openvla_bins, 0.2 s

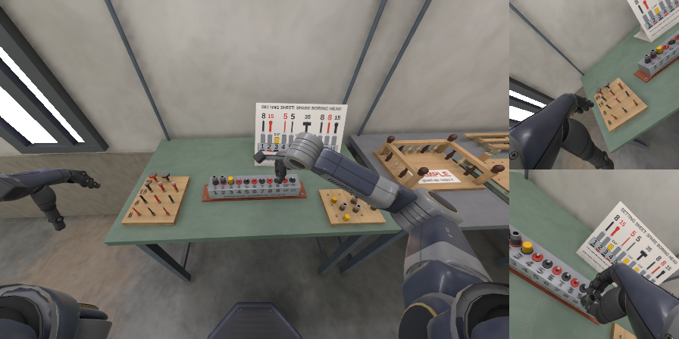R 94 22 618, 0 70 71, -5 -71 70, 9, tips 15 32 124, 24 57 125, 6 56 125, -10 43 56, -22 42 51. L -439 83 422, 0 70 72, 0 72 -70, 96, tips 15 12 123, 21 -106 124, 4 -106 125, -13 -107 122, -28 -104 102. Base. Head 0 46. Camera 616, 0 -70 -72

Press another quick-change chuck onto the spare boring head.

92 121 135 128 128 128 0 128 128 128 128 128 128 128 128 128 128 128 128 128 128 128 128 128 128 128 128 128 255 128 128 128 128 128 128 128 128 128 128 128 128 128 128 128 128 128 128 128 128
